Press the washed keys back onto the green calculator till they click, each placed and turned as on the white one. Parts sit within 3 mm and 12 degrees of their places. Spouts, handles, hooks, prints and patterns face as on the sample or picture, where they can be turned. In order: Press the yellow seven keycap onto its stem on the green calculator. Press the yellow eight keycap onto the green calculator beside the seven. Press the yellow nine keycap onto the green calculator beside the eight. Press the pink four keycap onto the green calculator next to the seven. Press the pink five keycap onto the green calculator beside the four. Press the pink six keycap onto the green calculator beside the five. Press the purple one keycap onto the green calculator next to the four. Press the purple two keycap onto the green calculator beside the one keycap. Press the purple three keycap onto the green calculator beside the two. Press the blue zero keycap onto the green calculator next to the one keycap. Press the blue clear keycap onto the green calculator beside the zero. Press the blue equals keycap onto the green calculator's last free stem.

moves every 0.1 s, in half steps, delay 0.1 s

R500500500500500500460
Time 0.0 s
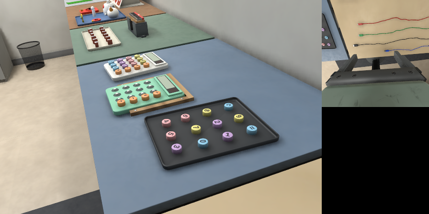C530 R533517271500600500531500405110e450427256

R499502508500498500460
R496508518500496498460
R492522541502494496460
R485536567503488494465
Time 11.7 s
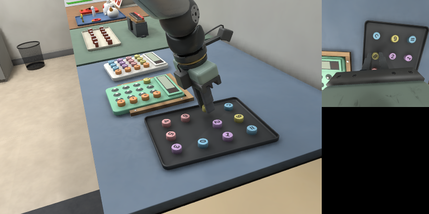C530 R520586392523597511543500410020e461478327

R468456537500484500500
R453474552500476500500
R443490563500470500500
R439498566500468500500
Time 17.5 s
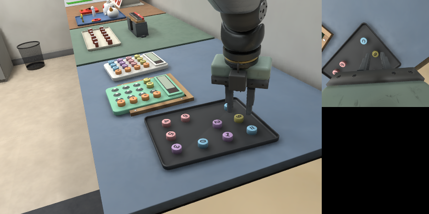C530 R537585383506599515592500461030e485480314

R500528500485498505500
R498528500
R500512498
R500502500500500500500
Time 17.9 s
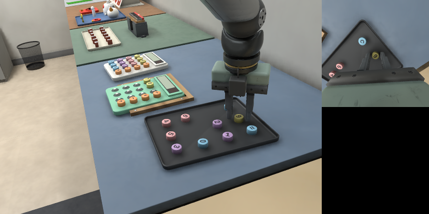C530 R536589383504600508592500462030e486486317

R502502502498500500470
hold
hold
hold
R498498498
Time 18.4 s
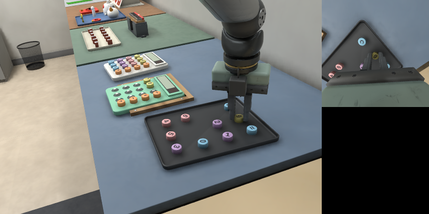C530 R537589383504600507592499462019e486487317

R498480500
R498462504
R482450514
R465450529500502500500
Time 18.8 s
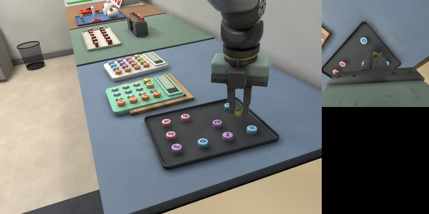C530 R536584384504600507592499462019e485484316

R441464546
R426482561500504500500
R417494566
R417498566500502500500
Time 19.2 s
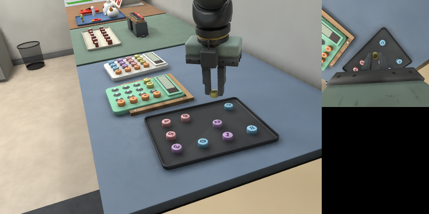C530 R522577395504600507592499460019e477481320

R419502566502504500500
R417506568502504500500
R417510568500504500500
R419516566
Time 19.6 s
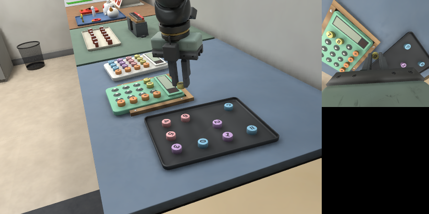C530 R503578410504600508590499457019e467485328

R426518559500502500500
R437516550
R459510532502502500500
R480506516
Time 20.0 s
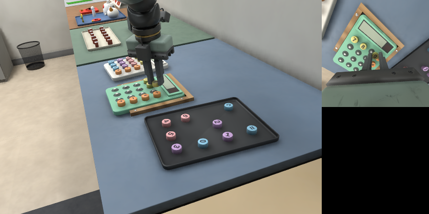C530 R489581421505600507590499456019e459496335

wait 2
R500500500
hold
R500502500
R500510500498500502500
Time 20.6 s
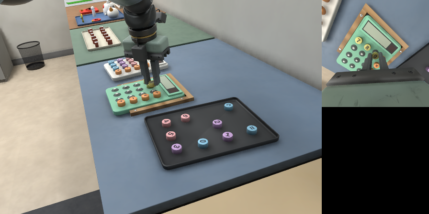C530 R487582423504600508589500455019e457498336

R500518502
R502518502
R500514500
R500516498
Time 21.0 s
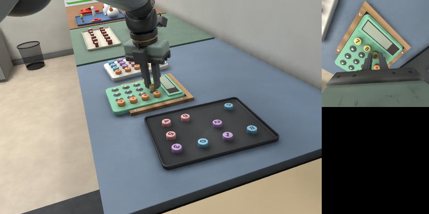C530 R487585424504600507589500455019e458502337

R498518496
R498522496498498500500
R498530496
R498532496
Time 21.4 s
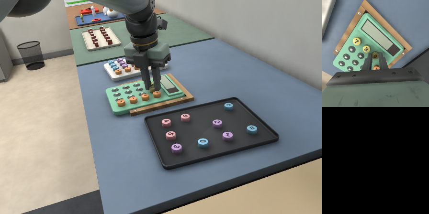C530 R487586423504600507590500456019e458502337

hold
hold
R498518498498500502500
R500508500
R500504500500500500500
